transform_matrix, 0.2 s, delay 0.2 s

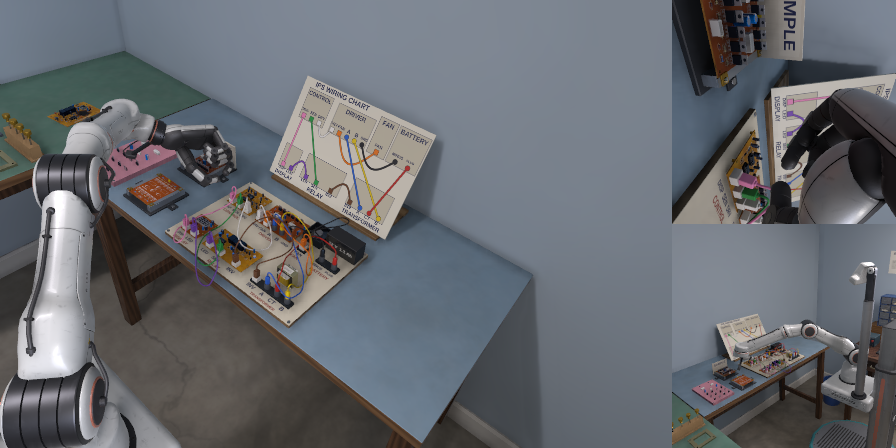R 687 356 910, 12 -80 -59, 99 13 2, 6, tips 25 47 154, 25 87 156, 9 62 98, -14 58 88, -31 56 80. Base. Camera 10 -487 1719, 62 42 -66, 63 -77 11
matrix: -0.059 0.991 0.122 0.687 0.584 0.133 -0.801 0.356 -0.810 0.024 -0.586 0.910; gripper: 0.006; thumb: 0.025 0.047 0.154; index: 0.025 0.087 0.156; middle: 0.009 0.062 0.098; ring: -0.014 0.058 0.088; little: -0.031 0.056 0.080
base: 0.000 0.000 0.000

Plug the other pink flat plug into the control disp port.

matrix: -0.059 0.991 0.120 0.685 0.581 0.132 -0.803 0.356 -0.812 0.023 -0.583 0.911; gripper: 0.009; thumb: 0.025 0.043 0.155; index: 0.024 0.090 0.156; middle: 0.009 0.062 0.105; ring: -0.014 0.058 0.092; little: -0.030 0.056 0.082
